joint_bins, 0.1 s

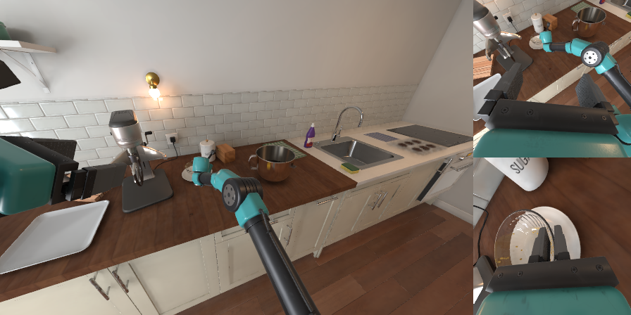R joints -18 71 54 -85 33 -73, 955 -3 64, 79 -12 -60, -37 -87 -32, 11. L joints -53 -29 132 -59 40 -143, 323 170 487, 84 -36 -40, -48 -84 -25, 94. Camera 59 -19 618, 86 -18 -48, -21 -98 0

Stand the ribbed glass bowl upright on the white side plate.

128 128 128 128 128 128 128 128 128 128 128 128 128 255
